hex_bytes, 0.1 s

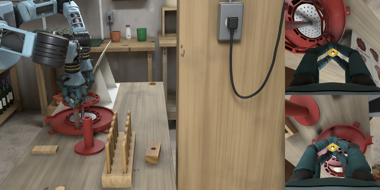R -280 461 1237, 0 100 0, -91 0 41, 0, tips 20 -2 129, 19 4 130, -19 4 129, -19 -3 129. L -276 461 1452, 0 100 0, -55 0 84, 0, tips 19 3 128, 19 -3 129, -19 -6 129, -19 6 130. Base. Camera 596, -1 33 94, 100 3 0

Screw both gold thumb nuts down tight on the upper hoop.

800800800800800800DD37FF7B880A80085880E80084F8158007AD810800800800800800800DC97FE83E80A8007AF80A8007BD80D80084C80D800800800
